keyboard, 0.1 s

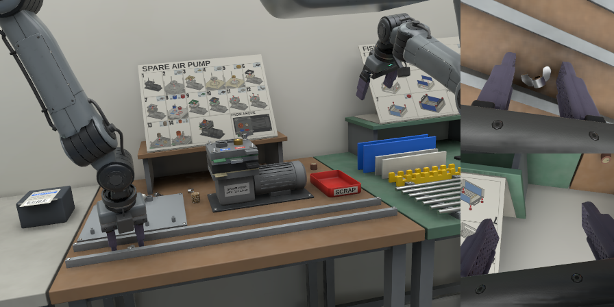R 429 133 1179, -2 79 61, -91 23 -34, 94. L -268 391 791, -11 94 32, 93 -1 37, 48. Base. Camera 1268, -2 24 97, 100 9 0

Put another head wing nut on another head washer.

L> x40
